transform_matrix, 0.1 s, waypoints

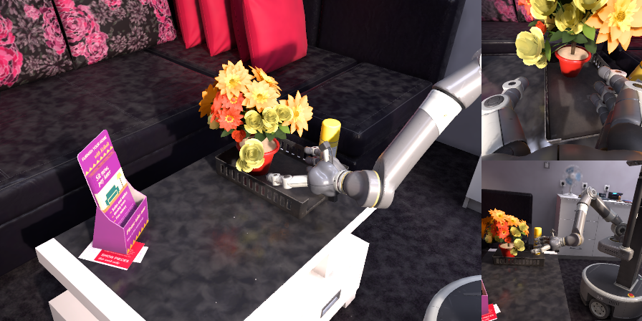R 392 633 593, 77 55 -31, 58 -81 0, 128, tips 0 -76 176, 30 75 178, 0 75 178, -30 74 178. Camera -694 863 1325, 84 -6 -54, -5 -100 3
matrix: 0.248 0.583 0.774 0.392 0.178 -0.813 0.555 0.633 0.952 0.000 -0.305 0.593; gripper: 0.128; thumb: 0.000 -0.076 0.176; index: 0.030 0.075 0.178; middle: 0.000 0.075 0.178; ring: -0.030 0.074 0.178

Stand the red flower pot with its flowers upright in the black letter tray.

matrix: 0.250 0.577 0.778 0.392 0.177 -0.817 0.549 0.633 0.952 0.000 -0.307 0.593
